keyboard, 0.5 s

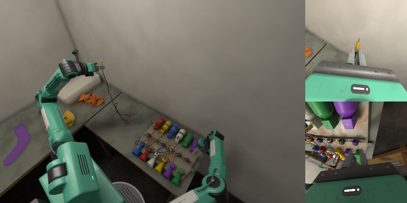R 322 1040 406, -49 85 -21, 78 31 -55, 22. L -305 552 751, 50 47 73, 86 -39 -33, 10. Base. Camera 1145, 1 76 66, 100 -1 0

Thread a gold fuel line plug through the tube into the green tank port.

L> a2 r143 s3 i13 e1 l9 x10
